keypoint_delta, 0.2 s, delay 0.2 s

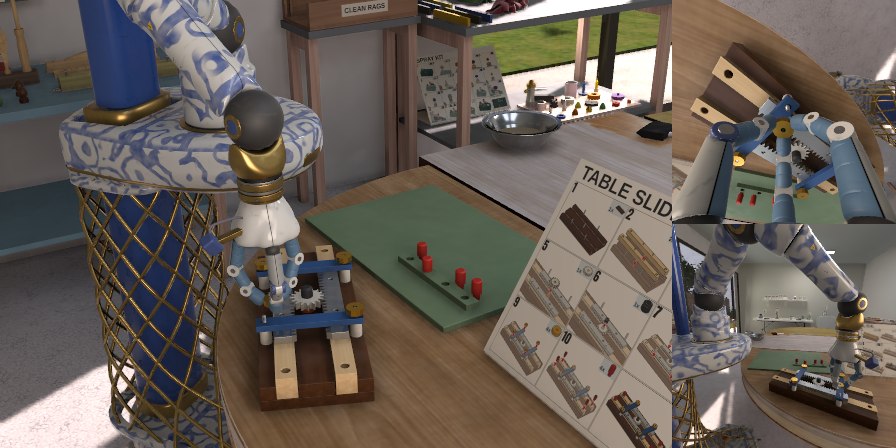R -112 559 970, 1 100 0, -29 1 96, 18, tips 0 -18 146, 15 8 145, -14 8 145. Base. Camera 1426, -2 42 91, 100 4 0

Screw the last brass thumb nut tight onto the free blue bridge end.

R498500500495500514504500485t500514493i486491491m514489491
